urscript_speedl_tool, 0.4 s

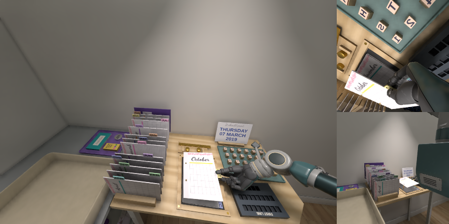R 223 506 271, -98 14 13, 13 99 -8, 0, tips 15 41 124, 24 53 126, 7 54 125, -10 43 55, -22 42 50. Base. Camera 581, 0 55 84, 100 0 0

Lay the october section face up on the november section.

speedl(in_tool([0.003, 0.050, 0.012, -0.59, 0.03, -0.02]), a=5)
rq_move(255)
set_thumb([0.000, 0.000, 0.000])
set_index([0.000, 0.000, 0.000])
set_middle([0.000, -0.003, 0.000])
set_ring([0.000, 0.000, 0.000])
set_little([0.000, 0.000, 0.000])
set_base([0.000, 0.000, 0.000])
